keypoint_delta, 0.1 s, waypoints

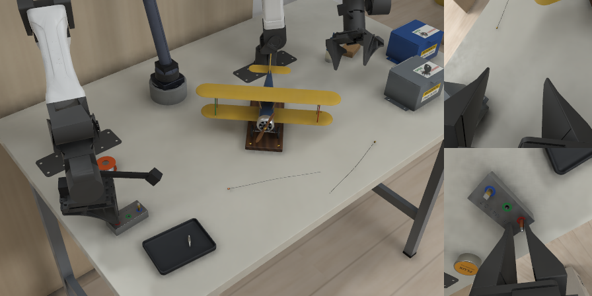R -216 829 731, -1 100 0, 19 0 -98, 17. L 328 757 1185, 1 68 -74, -83 42 37, 75. Camera 1665, 0 66 75, 100 0 0

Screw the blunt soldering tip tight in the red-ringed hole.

R499499496485499490520499506 L500500500
